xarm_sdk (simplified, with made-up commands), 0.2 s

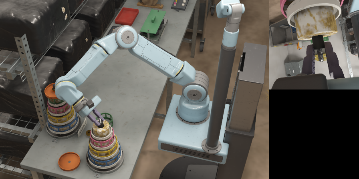R 402 353 249, -74 20 -64, -26 -96 1, 19. Base. Camera -85 1289 1382, 24 -70 -68, -95 -30 -3
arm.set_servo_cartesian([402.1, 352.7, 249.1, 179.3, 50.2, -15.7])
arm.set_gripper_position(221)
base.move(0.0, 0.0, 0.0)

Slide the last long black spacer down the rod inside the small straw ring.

arm.set_servo_cartesian([402.1, 352.7, 239.1, 179.3, 50.2, -15.8])
arm.set_gripper_position(107)
